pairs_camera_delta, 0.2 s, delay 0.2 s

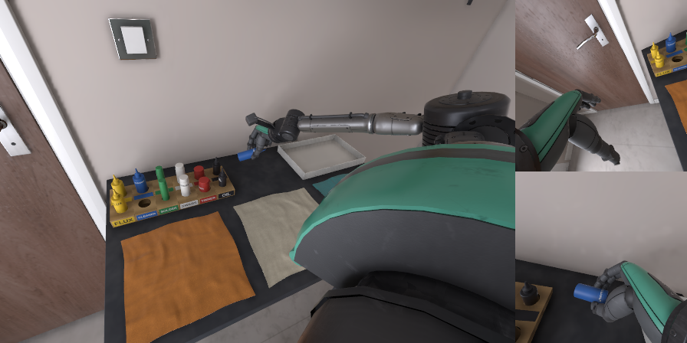R -16 -68 781, -39 66 64, -14 -73 67, 24, tips 15 25 124, 24 64 126, 7 65 125, -10 42 56, -22 42 51. L -385 151 290, -8 77 63, 77 46 -46, 96, tips 15 12 123, 21 -106 124, 4 -106 125, -13 -107 122, -28 -104 102. Base. Head -50 35. Camera 523, 8 -77 -63

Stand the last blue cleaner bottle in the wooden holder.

R: position x=+5 y=+4 z=-5 rotation rx=+6.5 ry=+3.1 rz=-12.3 grip=-15 thumb thumb_x=+2 thumb_y=+14 thumb_z=-3 index index_x=-1 index_y=-8 index_z=-2 middle middle_x=+0 middle_y=-6 middle_z=-2 ring ring_x=+0 ring_y=+0 ring_z=+0 little little_x=+1 little_y=+0 little_z=+0 | L: position x=+0 y=+0 z=+0
